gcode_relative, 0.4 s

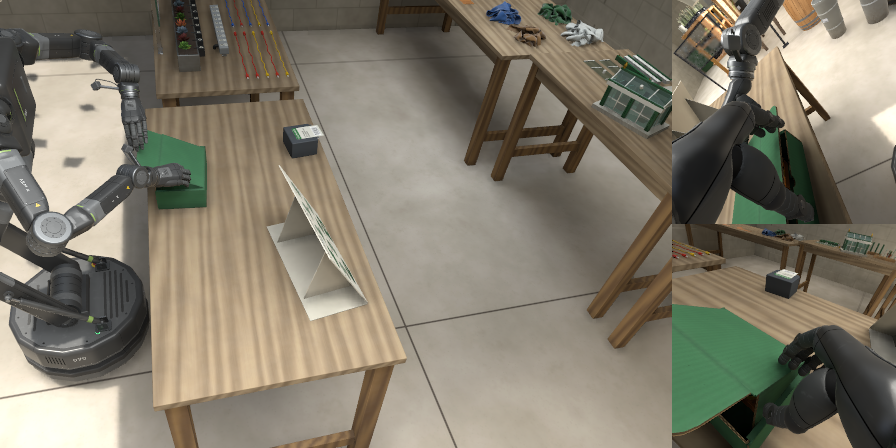R 453 -126 127, 7 51 -86, 96 19 19, 51, tips 15 14 124, 21 79 125, 4 82 125, -13 80 122, -28 82 109. L 347 30 194, 0 -16 -99, 1 99 -16, 96, tips 15 10 123, 21 -102 125, 4 -104 125, -13 -105 121, -28 -103 103. Base. Camera 454 -1591 1324, 28 66 -70, 95 -30 9

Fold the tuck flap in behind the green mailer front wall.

T1 G91 G1 X0.0 Y-0.3 Z0.0 A0.0 B0.0 C0.0 S50.1
T1 M100 (middle) 0.8 -1.6 -0.2
T2 G91 G1 X0.9 Y-4.5 Z-0.7 A0.3 B0.1 C-0.9 S96.0
